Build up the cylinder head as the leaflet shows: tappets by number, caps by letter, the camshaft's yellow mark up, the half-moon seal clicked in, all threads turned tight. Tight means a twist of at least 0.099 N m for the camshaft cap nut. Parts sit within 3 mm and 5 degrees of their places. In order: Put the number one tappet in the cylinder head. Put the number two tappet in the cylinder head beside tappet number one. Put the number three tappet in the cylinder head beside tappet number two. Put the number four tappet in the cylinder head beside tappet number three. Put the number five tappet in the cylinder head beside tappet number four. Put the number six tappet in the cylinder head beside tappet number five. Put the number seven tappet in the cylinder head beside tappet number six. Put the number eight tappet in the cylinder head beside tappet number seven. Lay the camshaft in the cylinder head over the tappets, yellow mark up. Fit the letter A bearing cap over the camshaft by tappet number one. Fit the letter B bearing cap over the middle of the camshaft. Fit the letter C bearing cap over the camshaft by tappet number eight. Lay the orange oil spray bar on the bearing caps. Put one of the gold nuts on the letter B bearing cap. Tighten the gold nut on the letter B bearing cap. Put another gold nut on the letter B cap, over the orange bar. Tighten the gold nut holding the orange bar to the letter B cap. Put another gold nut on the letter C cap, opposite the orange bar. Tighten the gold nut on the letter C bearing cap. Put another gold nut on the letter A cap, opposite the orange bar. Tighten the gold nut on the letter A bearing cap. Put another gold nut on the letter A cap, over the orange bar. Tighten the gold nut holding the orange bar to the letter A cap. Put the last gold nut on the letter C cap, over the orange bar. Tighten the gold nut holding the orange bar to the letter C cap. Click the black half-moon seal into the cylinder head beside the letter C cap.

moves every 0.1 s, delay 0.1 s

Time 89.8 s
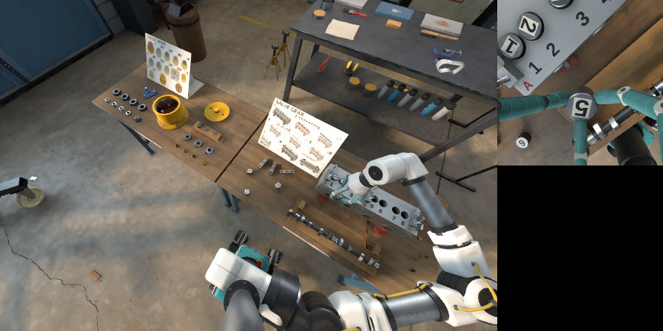C563 R603698312495600504471503404028t500480698i519512699m484510699e637640229

R588476502500488499500
R589481503500489499500e500496494
R584497503500490499500e500500499
R573519502500491499500e501505502
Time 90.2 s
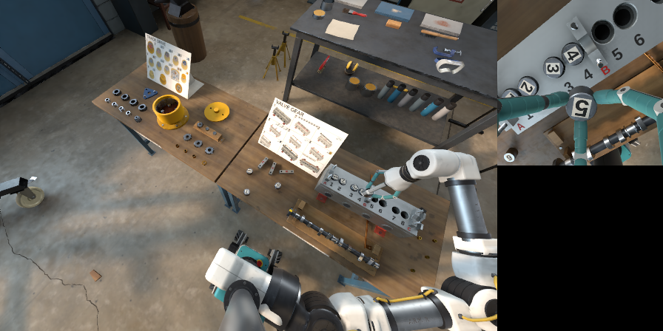C563 R632691313494600503484502401028t500480698i519512699m484510699e637639224

R553540501500493499500
R531549501500495499500
R513541500t500523492i465479484
R502525499
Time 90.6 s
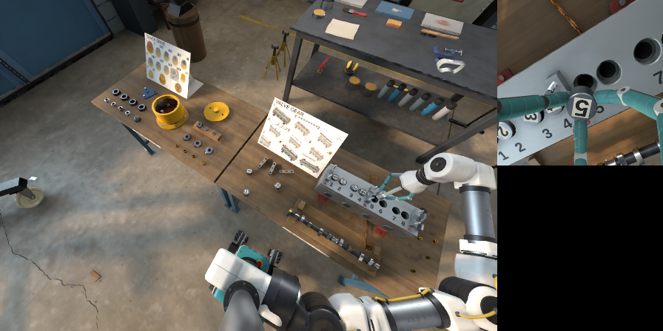C563 R649702312494600502492502400028t500480698i519512699m484510699e637641224

hold
R498502500501500499500
hold
hold
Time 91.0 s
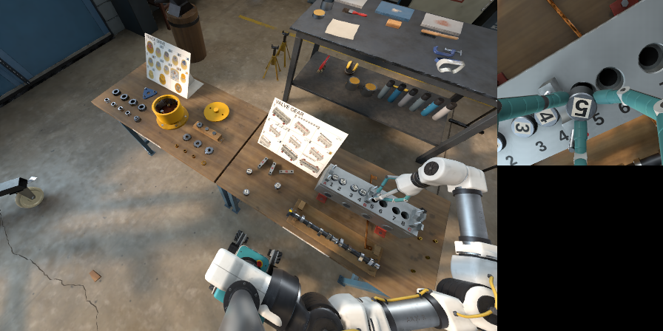C563 R649707313494600503493503400028t500480698i519512699m484510699e637644223

hold
R498501499
R498503498
R498505498
R498506498
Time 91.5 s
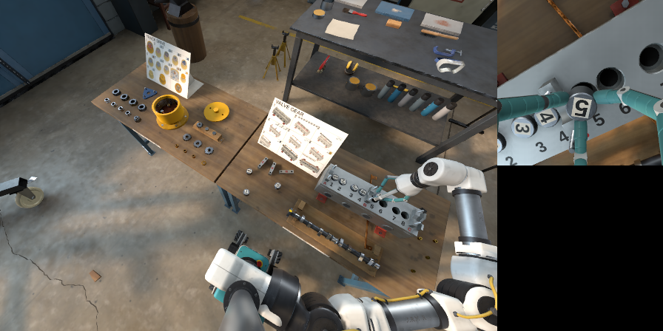C563 R649707313495600503493503400028t500480698i519512699m484510699e638644223

R498506499
R498505500
R498505500
R498505500
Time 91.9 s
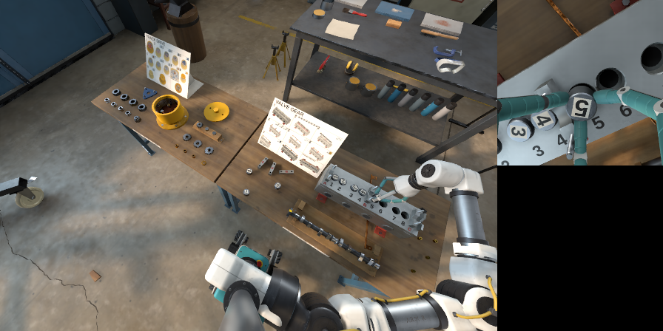C563 R649710312495600503493503400028t500480698i519512699m484510699e638645222

R498506499
R499505499
hold
Ri465478483
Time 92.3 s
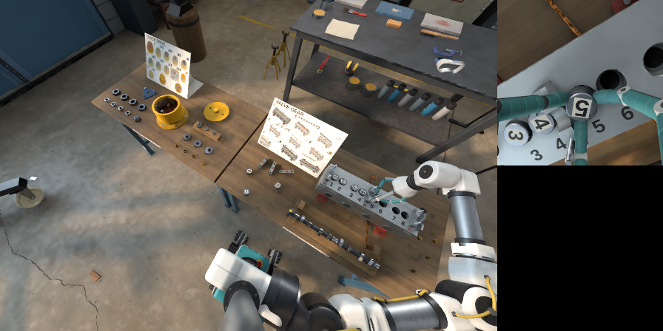C563 R649711312495600503493503400028t500481698i519512699m484510699e638646222

hold
R498499501501500499500
hold
hold
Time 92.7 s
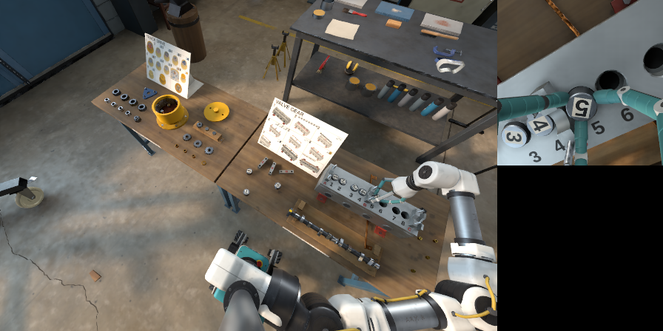C563 R649712312495600503493503400028t500481698i519512699m484511699e638646222

Rt500519494i470482486m529483487
Rt500508498i487492496m512493496
Rt500499500i500500501m499500500
Rt500499500i501500500m499500500
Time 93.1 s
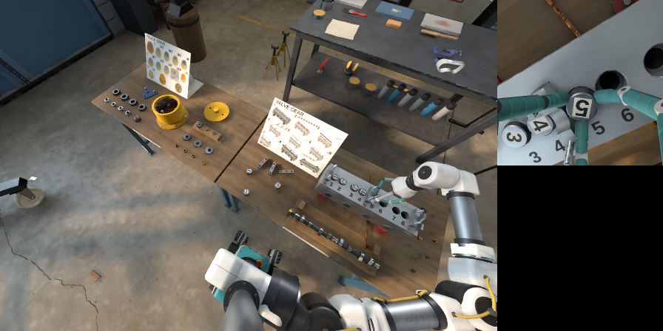C563 R649712312495600504493503400029t500480698i520512699m484511699e638646222

Rt500498500i501500500m498500500
Ri500500499
R498497500
R498487500t500499500m498499500
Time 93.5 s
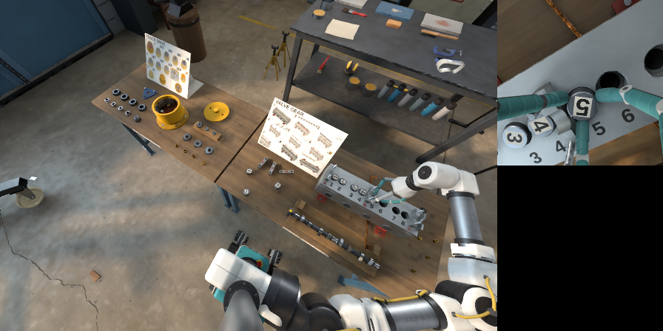C563 R649712313495600504493503400033t500479698i522514700m483513699e638646222

R497472500t500499500
R494452500t500499500m498499500
R488437501m497501500
R469442507e497479512
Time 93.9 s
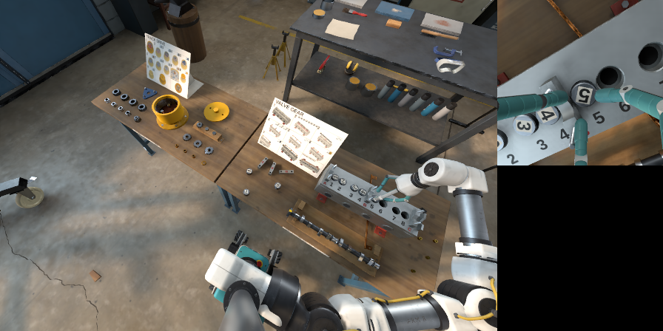C563 R648703313495600504493504400034t500477698i522513699m481512699e637644222

R445460513499500500500t500499501e495483516
R425481519t500498501m499500500e495488520
R414495522499500499500
R412503522499500499500
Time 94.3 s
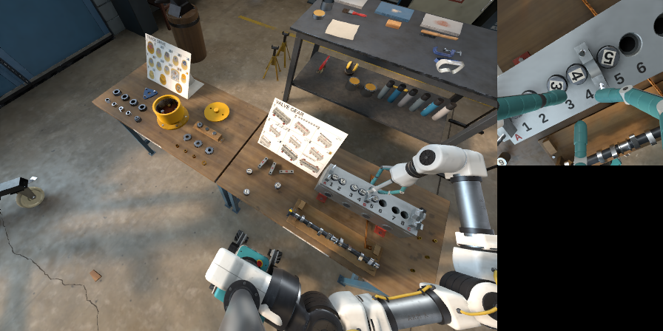C563 R632691318496600504493504400037t500476699i522513699m479513699e636638228

R411506522499500499500
R411511522
R412516522499500499500
R414523521e483500547
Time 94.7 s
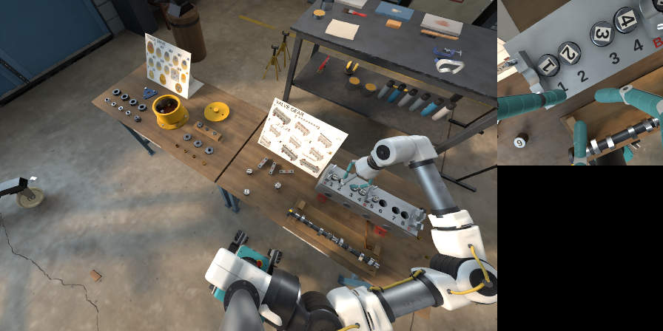C563 R604694325497600503493503400037t500476699i522513699m479513699e634636239

R416528521499500499500
R418534520t500499500
R420539519499500499500
R423544519
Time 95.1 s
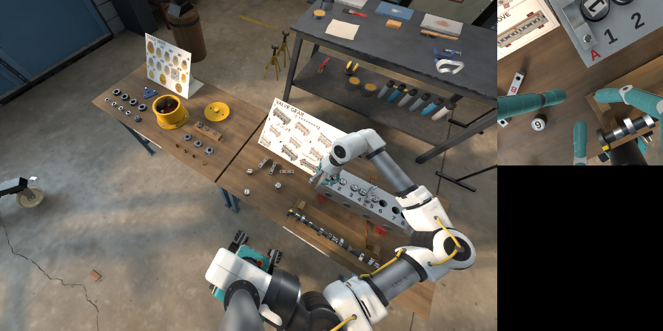C563 R578704333499600501493501400037t500475699i522513699m479513699e628637256

R424546519
R426547518500500500500
R429546518500500500500
R443545514
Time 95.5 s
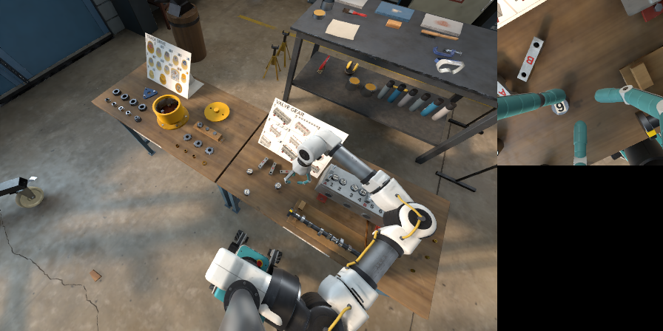C563 R554719339500600500493500400038t500475699i522513699m479513699e617642274

R460542509e475519526
R479531504
R491517501501500500500
hold
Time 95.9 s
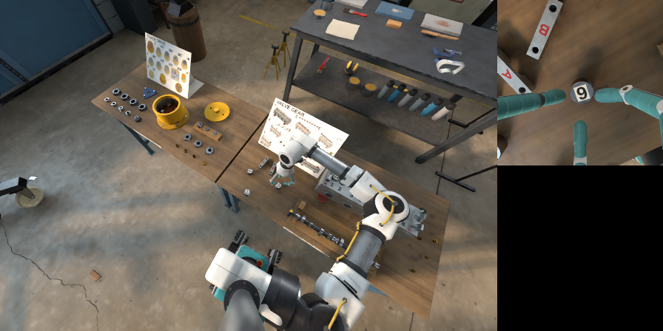C563 R542732342500600500493500400038t500475699i522513699m479513699e608649284

hold
hold
R499507499t500495500i505502500m495503500
R499516498t500494500m494503500
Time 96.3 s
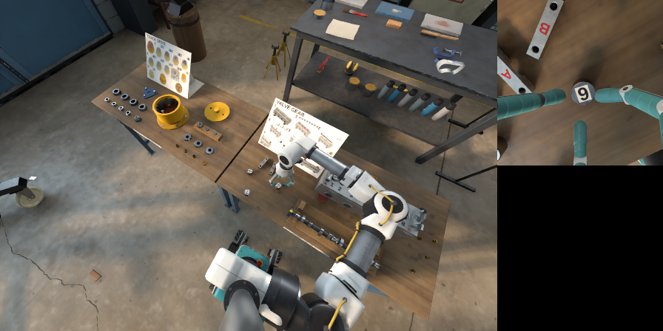C563 R542733342500600500493500400038t500475699i522513699m479513699e608649284

R499525497
R499528497i502501500
R499527498
R499522499500500500500
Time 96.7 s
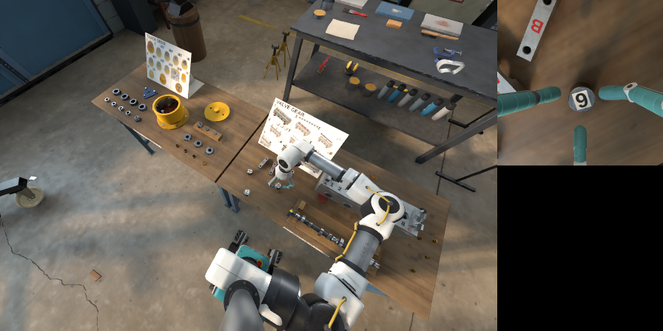C563 R542740342500600500493500400050t500469699i527515699m473516699e608653285

R499514499
R499507499
hold
hold
